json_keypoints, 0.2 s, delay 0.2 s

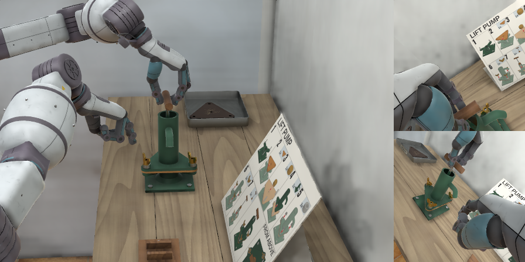R 584 -116 212, 0 1 -100, 91 42 0, 0, tips 44 95 117, 40 136 149, 7 50 80. L 747 90 262, 0 0 -100, -100 1 0, 18, tips 21 -35 154, 30 -74 155, 6 -72 154. Base. Camera 671 -1567 944, 8 90 -43, 100 -9 1
{"right": {"points": [583.4, -116.6, 331.7, 574.6, -120.0, 211.7, 592.7, -111.5, 211.8], "thumb": [44.0, 95.5, 117.2], "index": [40.1, 136.2, 149.0], "middle": [7.4, 49.9, 80.0]}, "left": {"points": [746.3, 90.0, 381.6, 727.6, 90.4, 261.5, 765.6, 90.1, 261.6], "thumb": [21.5, -34.5, 153.6], "index": [29.5, -73.8, 154.7], "middle": [6.4, -72.0, 154.3]}, "base": [0.0, 0.0, 0.000]}

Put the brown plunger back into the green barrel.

{"right": {"points": [583.5, -116.6, 331.8, 574.7, -120.0, 211.8, 592.8, -111.5, 211.8], "thumb": [43.9, 95.4, 117.3], "index": [40.0, 136.0, 149.1], "middle": [7.4, 49.6, 80.2]}, "left": {"points": [746.6, 90.0, 382.8, 726.2, 90.4, 262.8, 767.5, 90.1, 262.9], "thumb": [21.4, -32.3, 153.7], "index": [29.5, -75.5, 154.5], "middle": [6.4, -74.1, 154.3]}, "base": [0.1, 0.1, 0.000]}
